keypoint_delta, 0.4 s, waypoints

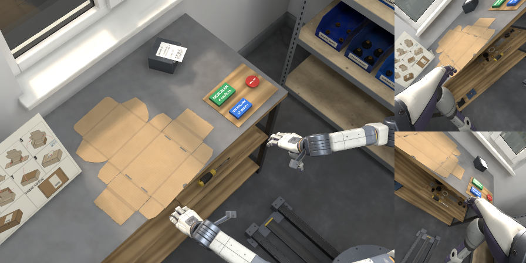R 342 1622 814, 5 100 -5, -69 7 72, 96, tips 14 -28 114, 21 122 114, 4 123 115, -13 123 111, -28 118 92. L 11 1612 538, 5 100 -5, 59 -7 -81, 96, tips 15 29 113, 21 -122 113, 4 -123 115, -13 -123 111, -29 -118 92. Base. Camera 2538, 1 87 49, 100 -1 0

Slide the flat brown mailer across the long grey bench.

R500500500t501499499i500499500m500500500r500500501l500501499 L496508498498501500499500500t500500499i500500500m500501500r500500500l499499499
